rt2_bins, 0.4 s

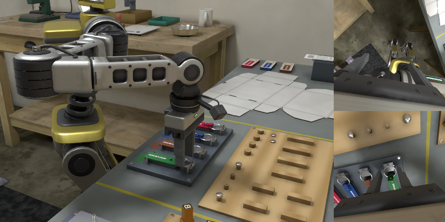R 176 -477 42, 0 0 -100, -67 -74 0, 42. L 180 214 303, 0 0 -100, 0 -100 0, 110. Base. Camera -52 -1162 457, 24 89 -39, 96 -26 0

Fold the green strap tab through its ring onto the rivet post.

0 127 129 136 128 128 128 238 128 128 128 128 128 128 0 128 128 128
